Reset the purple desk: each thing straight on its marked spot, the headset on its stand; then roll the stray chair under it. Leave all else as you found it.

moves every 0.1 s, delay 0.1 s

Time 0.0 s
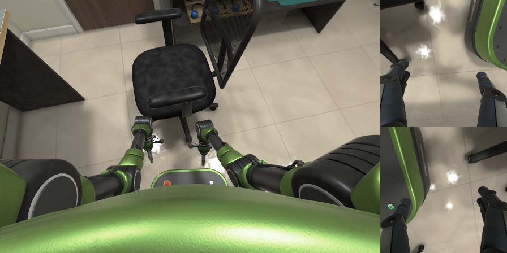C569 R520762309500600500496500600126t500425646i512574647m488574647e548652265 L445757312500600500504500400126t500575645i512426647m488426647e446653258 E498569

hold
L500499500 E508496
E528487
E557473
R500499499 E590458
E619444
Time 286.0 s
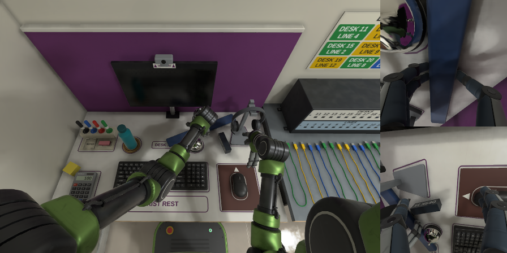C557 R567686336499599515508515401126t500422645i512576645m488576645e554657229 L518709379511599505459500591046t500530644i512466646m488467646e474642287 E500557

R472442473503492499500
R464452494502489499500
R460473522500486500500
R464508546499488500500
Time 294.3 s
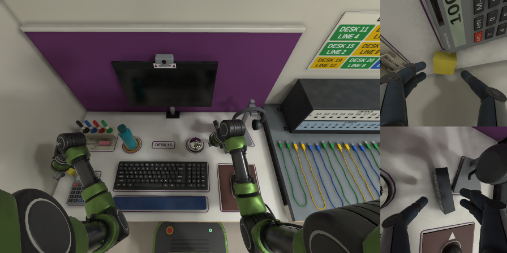C557 R543697352532588535590461516062t500460646i512539647m488539646e555657252 L361699319462591518457500410067t500543646i512458647m488458647e439657254 E500557

hold
R505511504t500504500i500496500m500496500
R509523508t500505500i500495500m500495500
R511529510t500505500i500495500m500495500
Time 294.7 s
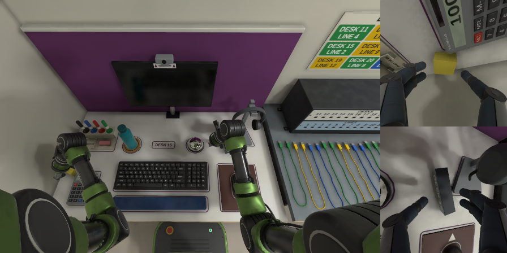C557 R544701354532588534590460516057t500463646i512536647m488537646e555657253 L361699319462591518457500410067t500543646i512458647m488458647e439657254 E500557

R510525509t500505500i500495500m500495500
R506515506t500505500i500495500m500495500
Rt500505500i500495500m500495500
Rt500505500i500495500m500495500
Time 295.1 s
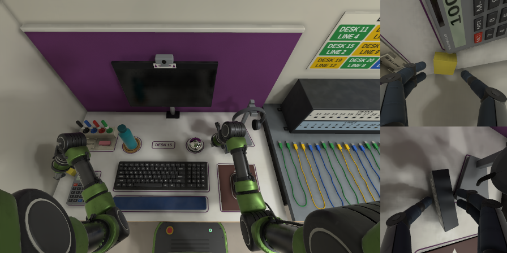C557 R546706356532588535591461516045t500470645i512532647m488532647e556657254 L361699319462591518457500410067t500543646i512458647m488458647e439657254 E500557

R502503499t500504500i500495500m500495500
R502502499t500504500i500495500m500495500
Rt500504500i500495500m500495500
Rt500504501i500495500m500495500
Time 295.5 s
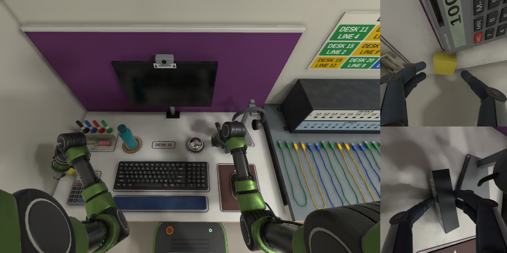C557 R546707356532588535591461516033t500476645i512526647m488526647e556657254 L361699319462591518457500410067t500543646i512458647m488458647e439657254 E500557

Rt500499501i500498500m500495500
Rt500501499i500497499m500498499
Rt500507497i500494498m500495498
Rt500512496i500490497m500491497
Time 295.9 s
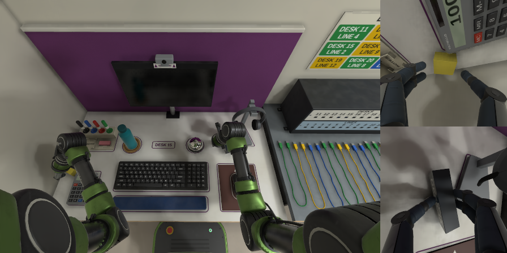C557 R547707356532588535591461516031t500477645i512524647m488524647e556657254 L361699319462591518457500410067t500543646i512458647m488458647e439657254 E500557

hold
Rt500509497i500492498m500492498
Rt500507498i500493498m500494498
hold
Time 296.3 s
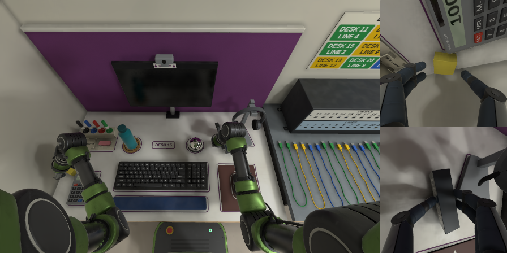C557 R546707356532588535590461516028t500478644i512523646m488524646e556657254 L361699319462591518457500410067t500543646i512458647m488458647e439657254 E500557

Rm500494499
hold
hold
R498486496
R493474490500498500500
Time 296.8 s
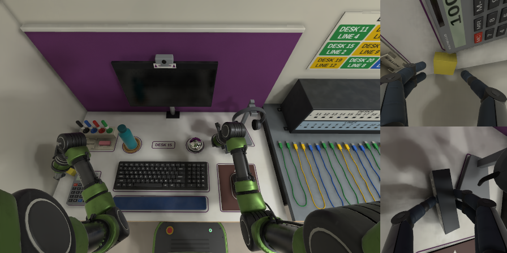C557 R546707356532588534590461516028t500478644i512523646m488523646e556657254 L361699319462591518457500410067t500543646i512458647m488458647e439657254 E500557

R479466476500491499500
R465467461500483498500
R453474450500475498500t500509498i500493499m500493499
R446480448499470498500t500510497m500492498
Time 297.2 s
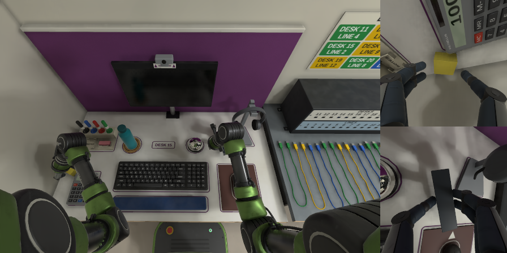C557 R538697347529588539587459527027t500479644i512522646m488523646e556658249 L361699318462591518457500410067t500543646i512458647m488458647e439657253 E500557

R439487453499464498500t500511496i500492498
R434492464499458498500i500491497m500491497
R430497485499452499500t500512496i500490497
R428501505498449501500
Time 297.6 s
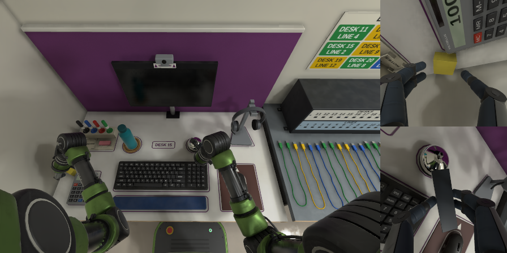C557 R517692333512587547566457561026t500479644i512522646m488522646e558658242 L361698319462591518457500410067t500543646i512458647m488458647e439657254 E500557

R429505524498452502500
R430507534498459503500
R432508539498468502500
R432509538499477502500
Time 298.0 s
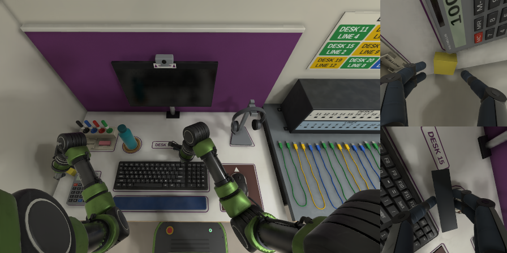C557 R489695342483588544521460589026t500479644i512522646m488522646e546655261 L361699319462591518457500410067t500543646i512458647m488458647e439657254 E500557

R437512534499486502500
R445516528
R462521520
R476523512 L501499499
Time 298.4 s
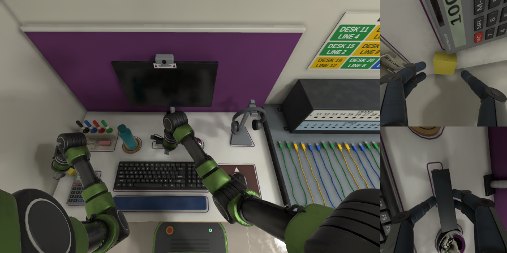C557 R470699352477589540510461592026t500479644i512522646m488522646e536650273 L361699318462591518457500410067t500543646i512458647m488458647e439657253 E500557

R490523505
R497519501
R501512499
hold
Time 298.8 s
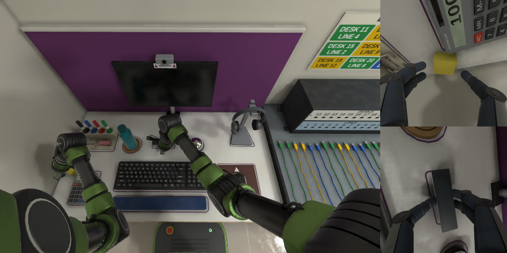C557 R466707354476588541511461591026t500480644i512523646m488523646e532647278 L361699319462591518457500410067t500543646i512458647m488458647e439657253 E500557

hold
Rt500510497m500489497
hold
Rt500507498i500491498m500491498
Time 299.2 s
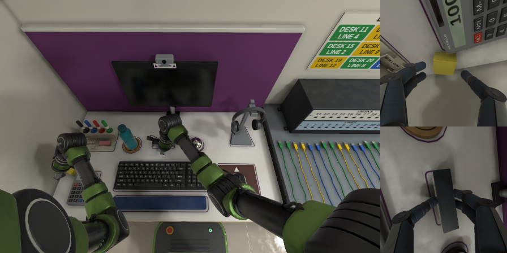C557 R466707355476588541511461591026t500481644i512523646m488523646e532647278 L361699319462591518457500410067t500543646i512458647m488458647e439657254 E500557

R501501499t500502499i500497499m500497499
R501499498t500499500i500501500m500501500
R501498498t500498500i500502500m500502500
R501496498t500497500i500503500m500503500
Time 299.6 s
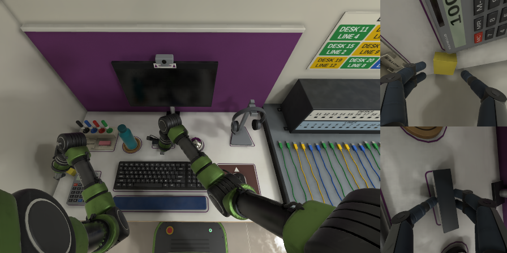C557 R466707354476588540511461591029t500479644i512525647m488525647e532647278 L361699319462591518457500410067t500543646i512458647m488458647e439657254 E500557

R503488495t500496500i500504500m500504500
R505478492
R507468488i500501500
R508464487t500497501m500500499
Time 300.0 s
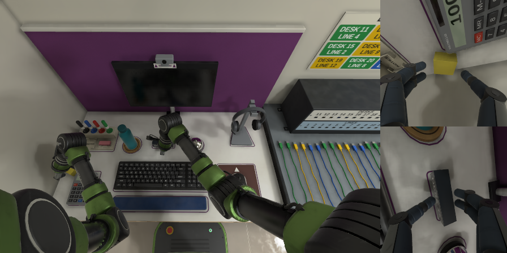C557 R467701352476588541511461591037t500475644i512529647m488529647e533649276 L361699318462591518457500410067t500543646i512458647m488458647e439657253 E500557

R506473490t500496501m500499500
R504486495t500496501m500500501
Rt500497501m500500501
hold
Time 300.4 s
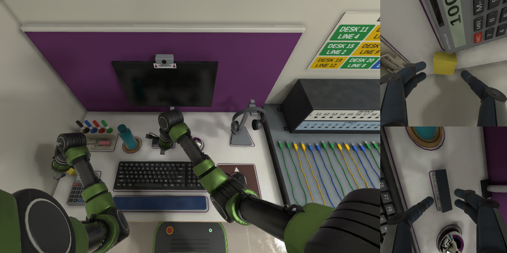C557 R468694350476588541511461591041t500471645i512529647m488529647e534649274 L361699319462591518457500410067t500543646i512458647m488458647e439657254 E500557

hold
R501499499
hold
L500498500498500497500t500505500i500495500m500495500
L498497501495500491500
L496494502493500486500
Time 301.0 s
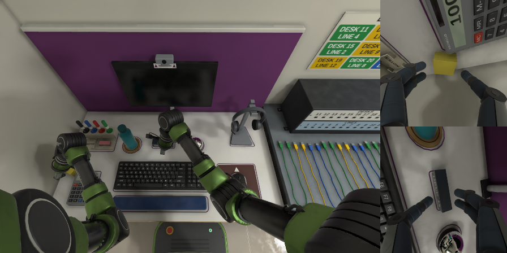C557 R468694350476588540511461591041t500470645i512529647m488529647e534649274 L361699319463592517457500410072t500545646i512456647m488456647e437657255 E500557

L495492502493500483500m500498500
L495495501494500486500
L496502501
L498507500
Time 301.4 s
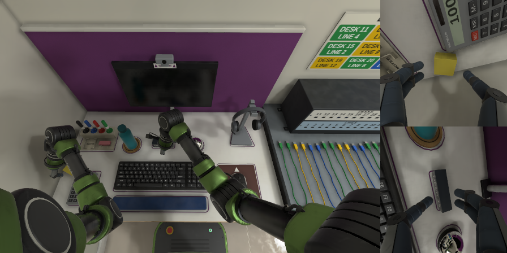C557 R468694350476588540511461591041t500470645i512529647m488529647e534649274 L360697319479597510457500410076t500547646i512454647m488454647e432655261 E500557

hold
hold
hold
L499508500t500497500i500504500m500504500
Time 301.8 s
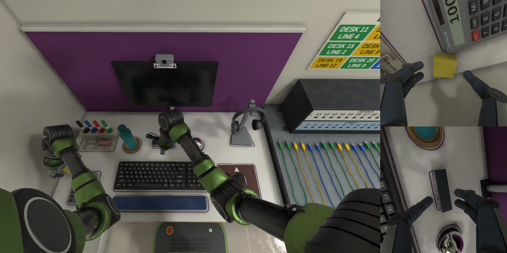C557 R468694350476588540511461591041t500470645i512529647m488529647e534649274 L359699319481598509457500410077t500547646i512454647m488454647e430654263 E500557

L497517500t500496500i500505500m500505500
L496521501t500496500i500505500m500505500
L497519500t500496500i500505500m500505500
L499512500t500495500i500505500m500505500
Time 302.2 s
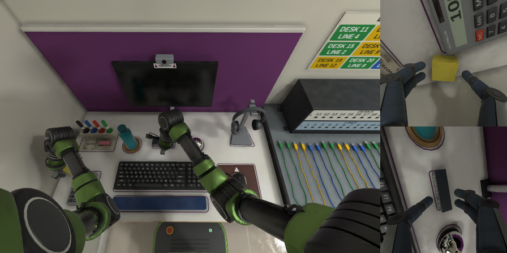C557 R468694350476588540511461591041t500470645i512529647m488529647e534649274 L358705320482598509457500410068t500544646i512458647m488458647e430654263 E500557

Li500505500m500505500
Lt500495500i500505500m500505500
Lt500495500i500505500m500505500
Lt500495500i500505500m500505500
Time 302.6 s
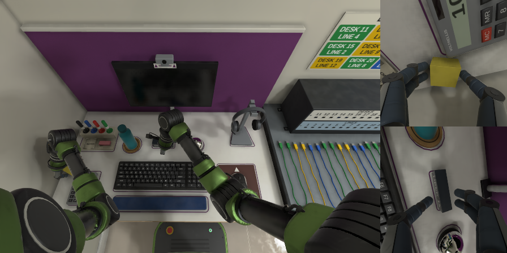C557 R468694350476588540511461591041t500470645i512529647m488529647e534649274 L358707320481598509457500410059t500539646i512463647m488463647e430654263 E500557

Lt500495500i500505500m500505500
Lt500495500i500505500m500505500
Lt500494500i500505500m500505500
Lt500497499i500502499m500502499
Lt500492498i500506499m500506499
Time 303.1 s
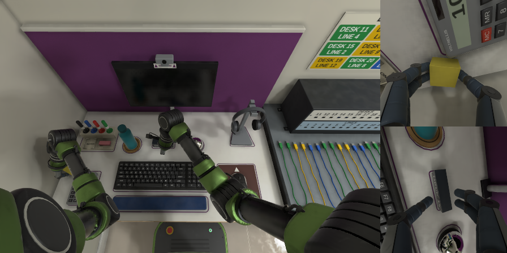C557 R468694350476588540511461591041t500470645i512529647m488529647e534649274 L358707320481598509457500410048t500533646i512469647m488469647e430654263 E500557

Lt500487497i500510498m500510498
Lt500486497i500511498m500511498
Lt500486497i500512498m500511498
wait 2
L501485500500501500500
L503473503500505500500
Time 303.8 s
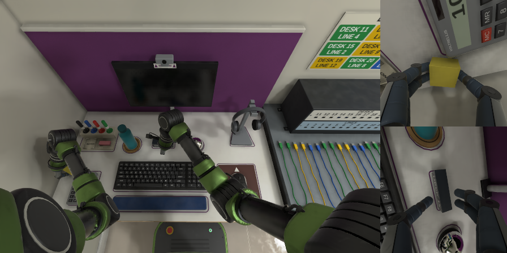C557 R468694350476588540511461591041t500470645i512529647m488529647e534649274 L358707320481598509457500410046t500532645i512469647m488469647e430654263 E500557

L506473517500520500500
L509485533500538500500
L508494552500551500500
L508496563500555501500
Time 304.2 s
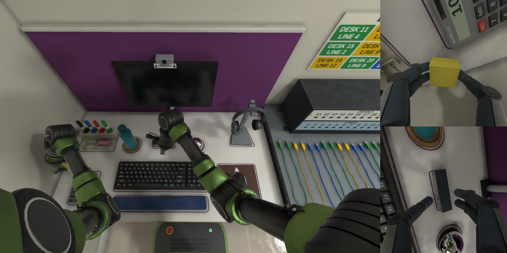C557 R468694350476588540511461591041t500470645i512529647m488529647e534649274 L359700325484598512440500420046t500532645i512469647m488469647e431654264 E500557

L512491565501553501500
L518488559501548501500
L520493544501539500500
L519502530501529500500
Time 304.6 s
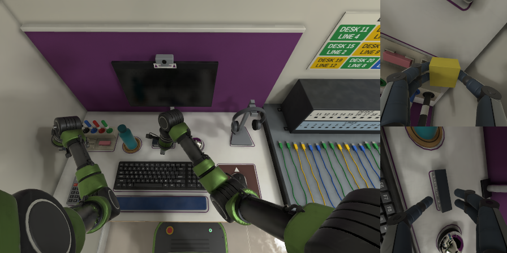C557 R468694350477588540511461591041t500470645i512529647m488529647e534649274 L363698346494598519404500471046t500532645i512469647m488469647e430653268 E500557

L513511515501518500500
L507514506501509500500
L502511501
L501505499501501500500
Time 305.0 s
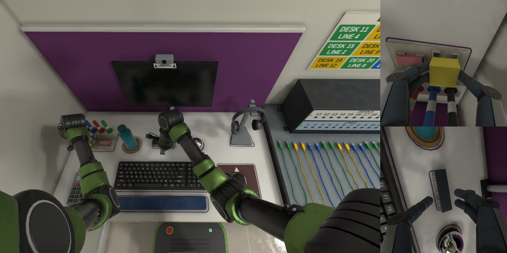C557 R468694350476588540511461591041t500470645i512529647m488529647e534649274 L368701355500598520400500498046t500532645i512469647m488469647e430652270 E500557

hold
hold
hold
hold
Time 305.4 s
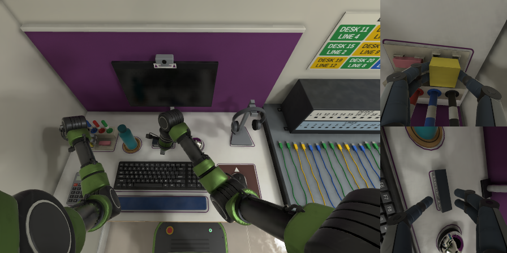C557 R468694350476588540511461591041t500470645i512529647m488529647e534649274 L368702355500598521400500499046t500532645i512469647m488469647e431652269 E500557

hold
L500499500499500500500
L499499499497500499500
L498498499496500499500
hold
L500500499
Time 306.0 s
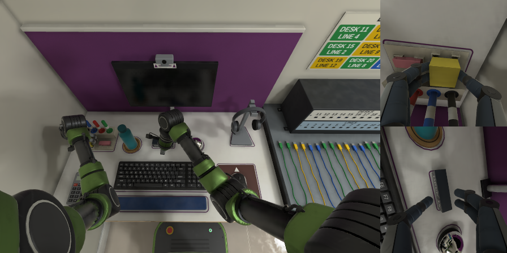C557 R468694350476588540511461591041t500470645i512529647m488529647e534649274 L368702355501598518400501498046t500532645i512469647m488469647e430652271 E500557

L501502499
L501505499
L501506499
L501506499
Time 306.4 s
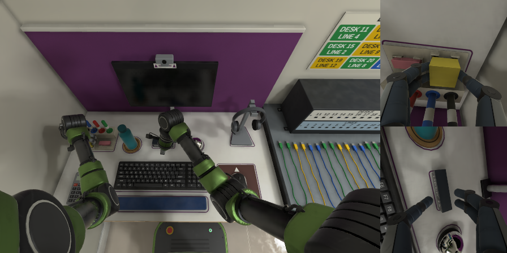C557 R468694350476588540511461591041t500470645i512529647m488529647e534649274 L368704354501599517400501498046t500532645i512469647m488469647e429652271 E500557

L501505500
L501504499
hold
hold
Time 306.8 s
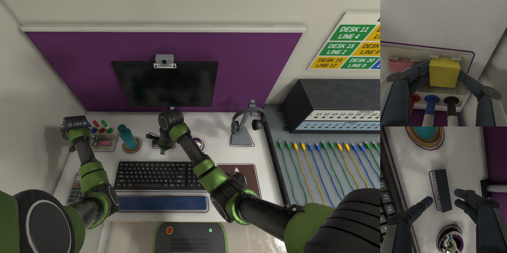C557 R468694350476588540511461591041t500470645i512529647m488529647e534649274 L368706355501599517400501498046t500532645i512469647m488469647e429652271 E500557

hold
Lt500490498i500508498m500508498
Lt500497500i500502500m500502500
Lt500501500i500499500m500499500
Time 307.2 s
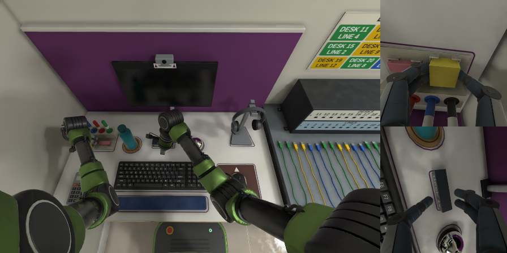C557 R468694350476588540511461591041t500470645i512529647m488529647e534649274 L368706354501599517400501498047t500533646i512469647m488469647e429652271 E500557

Lt500502500i500498500m500498500
Lt500503500i500497500m500497500
Lt500504500i500495500m500495500
Lt500506500i500493500m500494500
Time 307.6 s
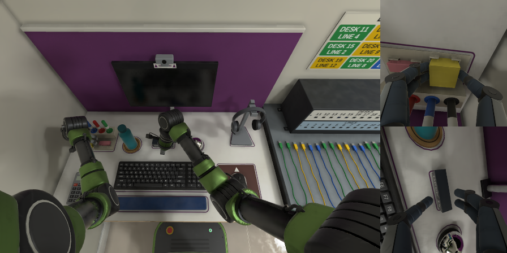C557 R468694350476588540511461591041t500470645i512529647m488529647e534649274 L368706354501599517400501498053t500536646i512465647m488465647e429652271 E500557

Lm500495500
Li500497500
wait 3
L500497499
hold
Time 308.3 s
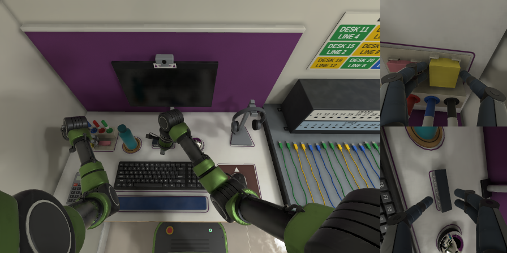C557 R468694350476588540511461591041t500470645i512529647m488529647e534649274 L368706354501599517400501498063t500541646i512461647m488461647e430652271 E500557

L500495499
L501492498
L501486497
L501480496
